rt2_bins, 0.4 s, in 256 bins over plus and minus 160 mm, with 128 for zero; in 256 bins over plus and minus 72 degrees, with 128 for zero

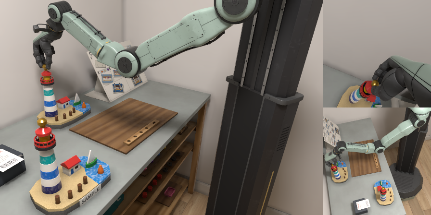R 488 -655 277, 1 0 -100, 31 -95 0, 15, tips 19 39 148, 31 74 150, 8 73 149, -13 49 70. Base. Camera 692 549 634, -51 -74 -43, -84 54 6

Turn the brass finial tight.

0 129 128 128 128 128 70 254 127 123 131 128 130 129 128 130 130 128 130 125 128 128 128
